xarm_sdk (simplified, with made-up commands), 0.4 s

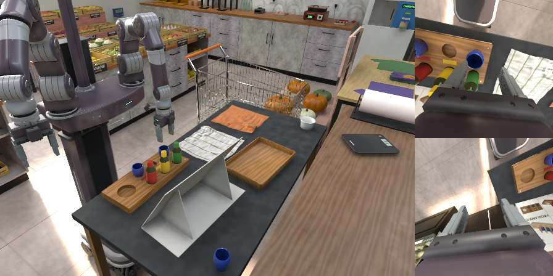R 293 -417 323, 0 0 -100, 23 97 0, 76. L 318 118 133, 0 1 -100, 0 100 1, 71. Base. Camera 1084 -716 836, -45 71 -54, 84 55 2
right.set_servo_cartesian([292.6, -417.4, 323.5, 179.8, 0.1, 166.7])
right.set_gripper_position(686)
left.set_servo_cartesian([318.2, 118.1, 132.7, 179.5, -0.1, -180.0])
left.set_gripper_position(643)
base.move(0.0, 0.0, 0.0)

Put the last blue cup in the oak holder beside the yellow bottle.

right.set_servo_cartesian([293.0, -416.7, 324.2, 180.2, 0.2, 166.7])
left.set_servo_cartesian([303.5, 216.9, 163.9, 179.7, -0.5, -180.0])
base.move(-0.2, -0.1, 0.0)
